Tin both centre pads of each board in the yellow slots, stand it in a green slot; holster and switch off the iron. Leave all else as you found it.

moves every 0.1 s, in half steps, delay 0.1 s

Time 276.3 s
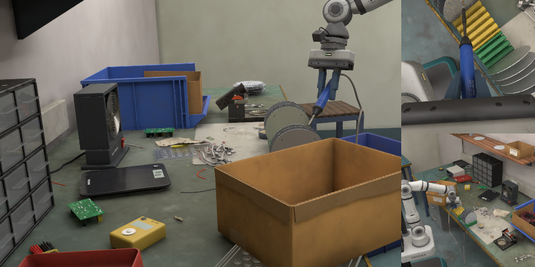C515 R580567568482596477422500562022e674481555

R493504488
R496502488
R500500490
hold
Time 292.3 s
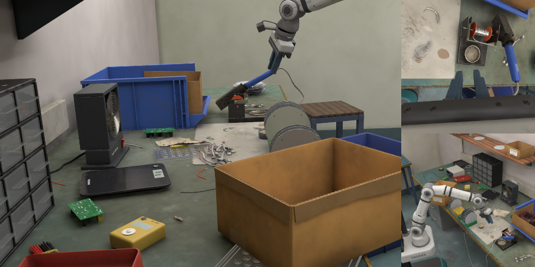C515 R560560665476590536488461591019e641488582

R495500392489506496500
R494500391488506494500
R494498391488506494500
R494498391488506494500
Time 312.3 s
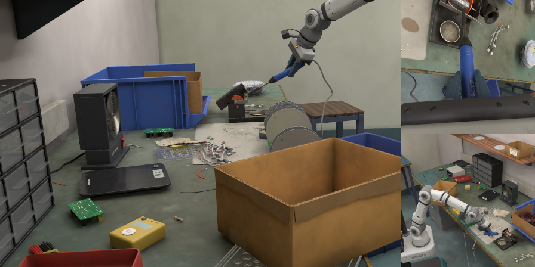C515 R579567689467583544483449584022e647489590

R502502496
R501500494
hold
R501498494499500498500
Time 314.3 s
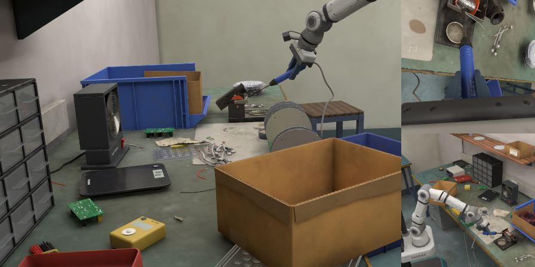C515 R579568684466583544484449584022e648488587

hold
hold
hold
hold
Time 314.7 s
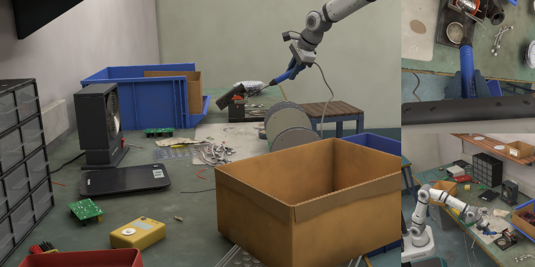C515 R579568684466583544484449585022e648488587

R502490499
R504478495
R511468484
R522464473499498498500
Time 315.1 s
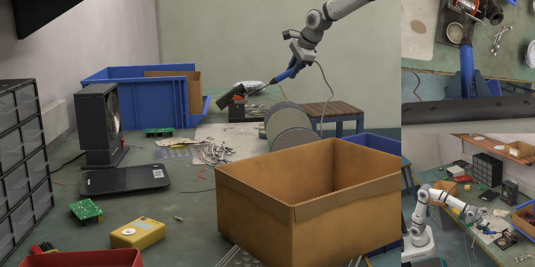C515 R580565683467584544483449585022e650487585

R535460463496494498500
R544462459492490496500
R547466456488484494500
R547474456484478492500
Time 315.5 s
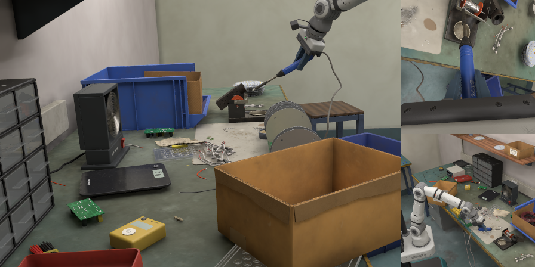C515 R586558677466585540479452585022e655484578

R545476457484476492500
R544478456484476492500
R543480454483476491500
R540482454483476491500
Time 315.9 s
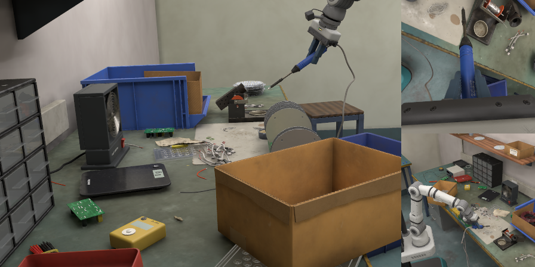C515 R596553667466591524463463585022e660483573

R536484452484478492500
R532486447484478492500
R526490442484480492500
R521494438485480491500
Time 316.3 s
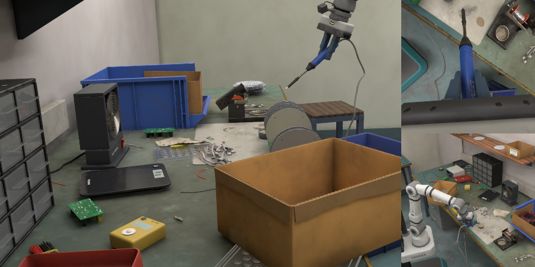C515 R604550655469595505445477580022e663482569

R515496431487482493500
R511498426488484494500
R504500421489486496500
R499502417491488495500
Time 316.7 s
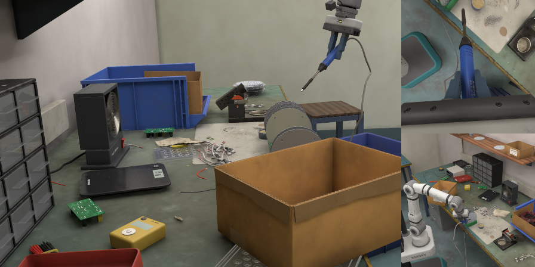C515 R607549642473596494435486575022e665481564

R493504412492488496500
R490506409492490496500
R487508409493492498500
R486508407493492498500
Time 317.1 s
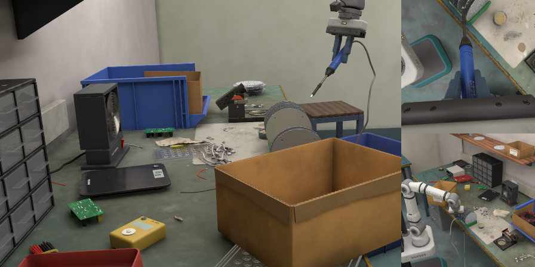C515 R606550623477596487428493570022e670481555

R485508405493492498500
R482512405493492498500
R478516406496494498500
R476518407496496498500
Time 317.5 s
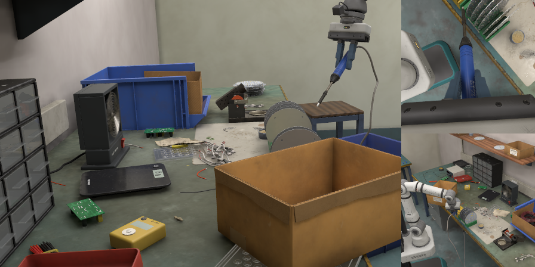C515 R602553600480596481424497565022e680482547

R473522407496496498500
R472524408
R474522417497498500500
R478518429496498501500
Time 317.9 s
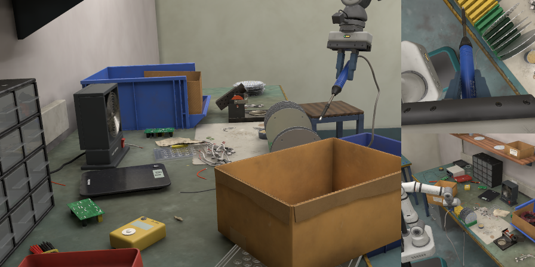C515 R597558581482596479422499563022e686483548

R482514448
R486510465498498501500
R492504483
hold
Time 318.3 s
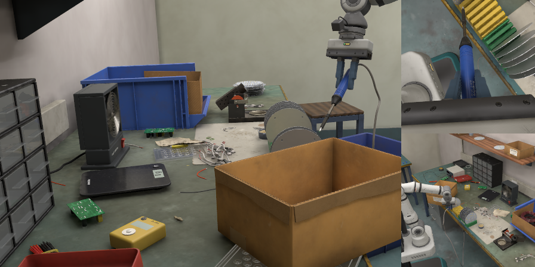C515 R593561570482596477421500562022e687483549

hold
hold
R500498500
hold
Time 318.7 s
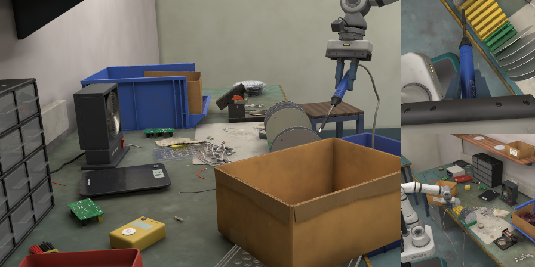C515 R593561570482596477421500562022e687483549

hold
hold
hold
hold
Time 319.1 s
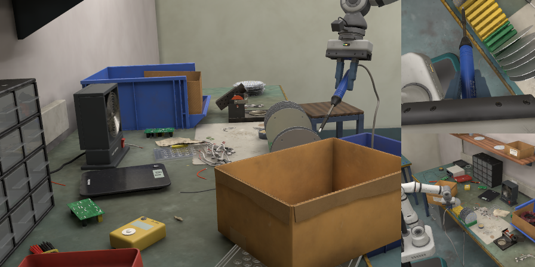C515 R593561570482596477421500562022e687483549

hold
hold
hold
hold
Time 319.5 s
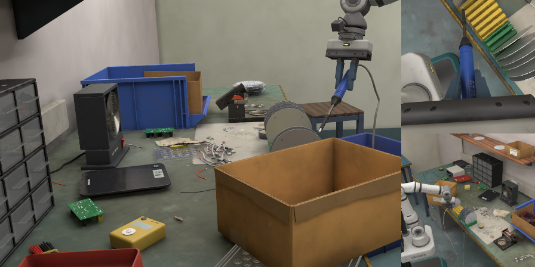C515 R593561570482596477421500562022e687483549

hold
hold
R488504494
R475510487
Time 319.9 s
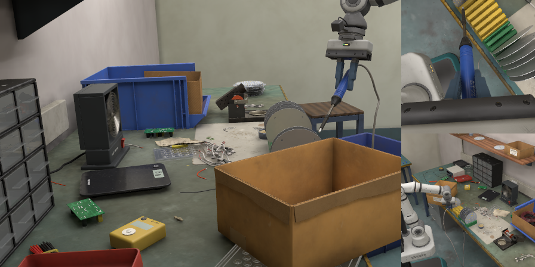C515 R593561570482596477421500562022e686482550

R458516479
R450518475
R450518475
R457516477
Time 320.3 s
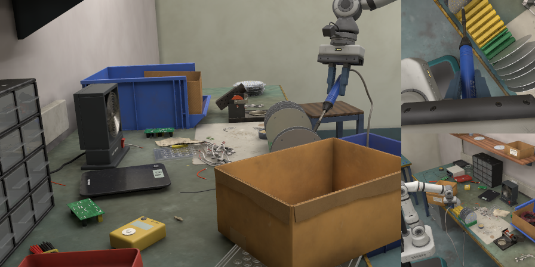C515 R584565566482596477421500562022e678481554

R470512480
R481508485
R489506486
R495504486
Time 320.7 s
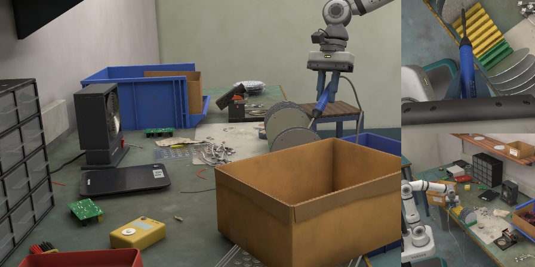C515 R578567562482596477421500562022e674481555

R496502488
R498500491
hold
R502500496
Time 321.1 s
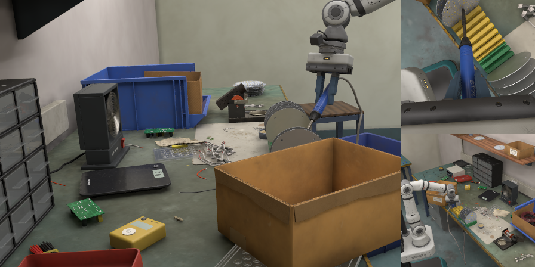C515 R577568560482596478422499562022e674481556

hold
hold
hold
hold
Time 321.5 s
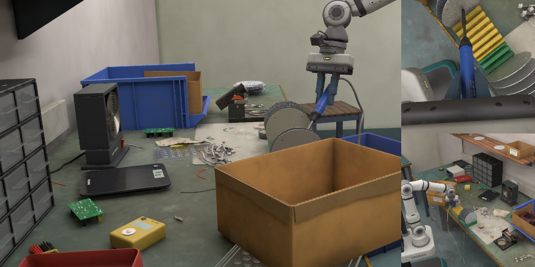C515 R577568560481596478422499563022e674481556

hold
hold
hold
hold
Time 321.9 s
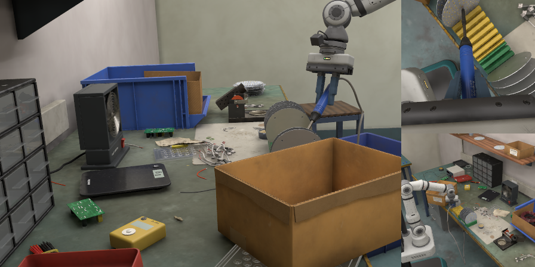C515 R577568560481596478422499563022e674481556

hold
hold
hold
hold
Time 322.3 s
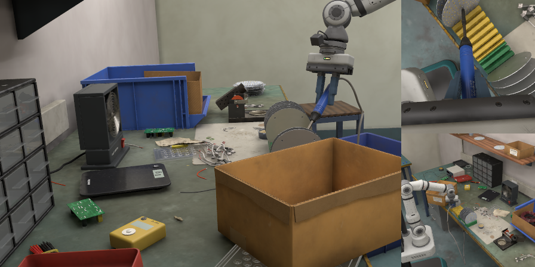C515 R577568560481596478422499563022e674481556

hold
hold
R501500504
R502502509
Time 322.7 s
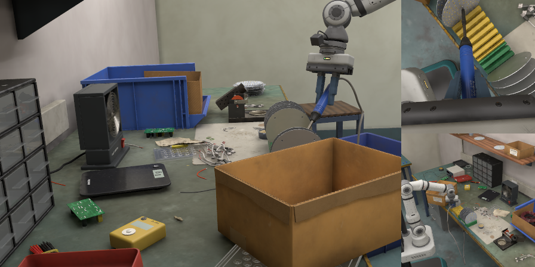C515 R577568560481596478422499563022e674481556

R502508509
R500512503
R499514498
R500512497
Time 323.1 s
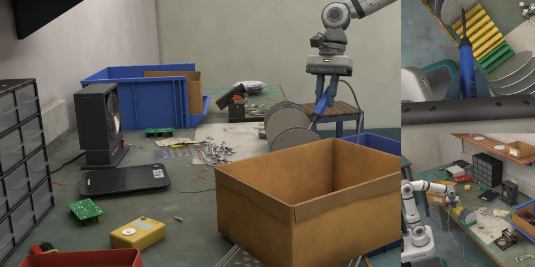C515 R577570561482596477421500562022e672481556

R501506494
R499500493
hold
hold
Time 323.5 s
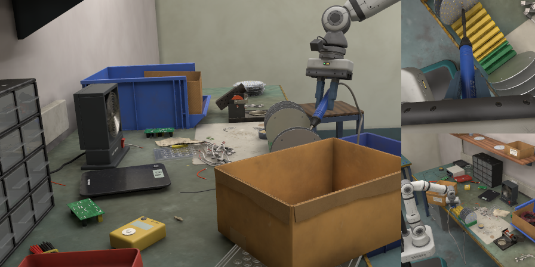C515 R577572560482596478422499562022e672481556

R500500497
hold
hold
hold
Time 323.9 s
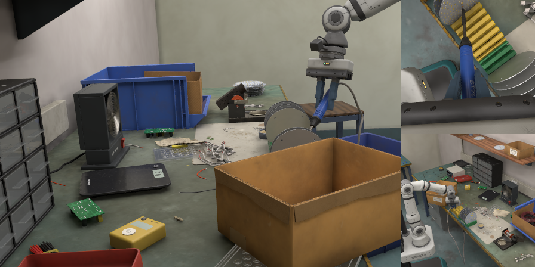C515 R577572560482596478422499562022e672481556

hold
hold
hold
hold
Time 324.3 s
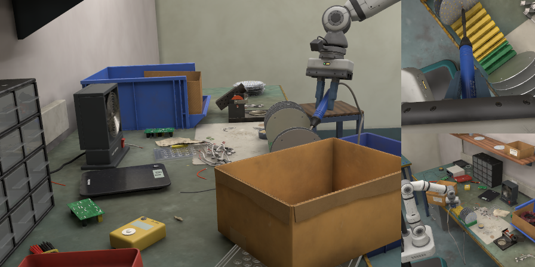C515 R577572560482596478422499562022e672481556

hold
hold
hold
hold
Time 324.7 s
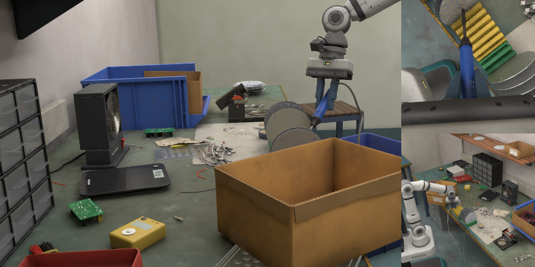C515 R577572560481596478422499562022e672481556

hold
hold
R502496503
R507494512
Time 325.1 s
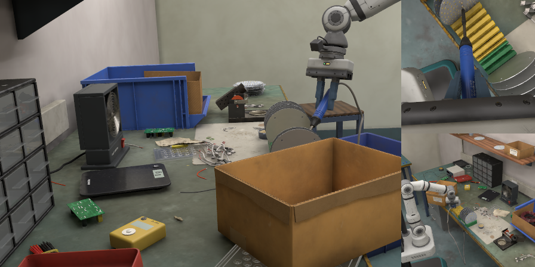C515 R577572560481596478422499562022e672481556

R513490517
R523484520
R536476523
R545470526
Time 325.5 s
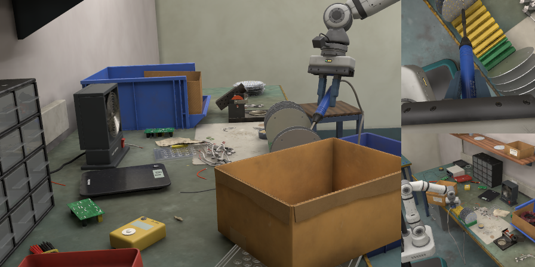C515 R581569564482596477421500562022e677481554

R549468528
R545470526
R535478519
R523486513
